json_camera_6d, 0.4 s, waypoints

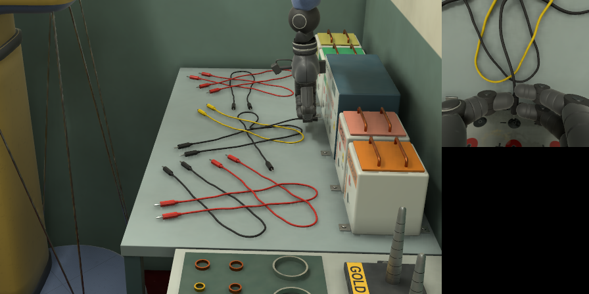R 223 -75 1661, 8 91 42, 7 -42 90, 2, tips 0 -14 159, 15 8 161, -15 13 161. Base. Camera 682, 0 -90 -43
{"arm": {"position": [0.223, -0.075, 1.661], "rotation": [-0.994, 0.043, 0.100, 0.073, -0.423, 0.903], "gripper": 0.002, "thumb": [0.000, -0.014, 0.159], "index": [0.015, 0.008, 0.161], "middle": [-0.015, 0.013, 0.161]}, "base": [0.000, 0.000, 0.000]}

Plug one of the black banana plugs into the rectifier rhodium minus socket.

{"arm": {"position": [0.228, -0.074, 1.662], "rotation": [-0.995, 0.037, 0.098, 0.073, -0.424, 0.903], "gripper": 0.000, "thumb": [0.000, 0.006, 0.145], "index": [0.015, -0.009, 0.150], "middle": [-0.015, -0.005, 0.150]}, "base": [0.000, 0.001, 0.000]}
